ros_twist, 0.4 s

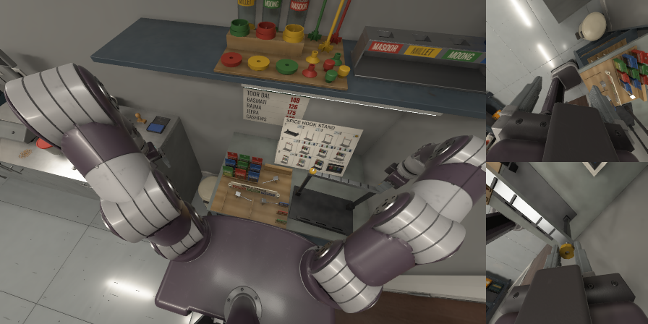R 447 -476 304, 0 0 -100, 77 -64 0, 29. L 254 421 392, 0 1 -100, 76 -65 0, 94. Base. Camera 9 16 982, 52 13 -85, 24 -97 0

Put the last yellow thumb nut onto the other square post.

right_twist: {linear: {x: 0.000, y: -0.001, z: -0.025}, angular: {x: 0.00, y: 0.00, z: 0.00}}
right_gripper: {position: 0.000}
left_twist: {linear: {x: 0.000, y: 0.000, z: 0.000}, angular: {x: 0.00, y: 0.00, z: 0.00}}
left_gripper: {position: 0.094}
cmd_vel: {linear: {x: 0.000, y: 0.000}, angular: {z: 0.000}}
